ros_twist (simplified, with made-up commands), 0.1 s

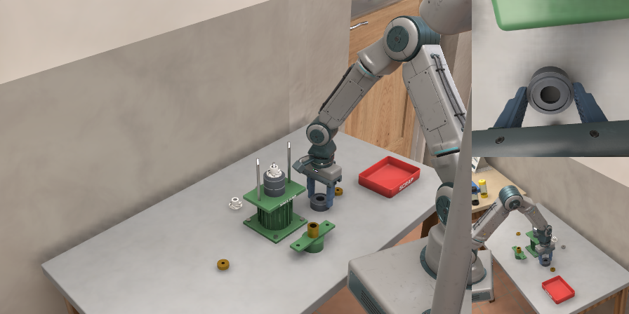R 488 121 807, 0 0 -100, 92 38 0, 57. Camera -646 733 1719, 82 -26 -51, -34 -94 -6

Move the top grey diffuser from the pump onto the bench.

twist: {linear: {x: 0.000, y: 0.000, z: 0.000}, angular: {x: 0.00, y: 0.00, z: 0.00}}
gripper: {position: 0.072}
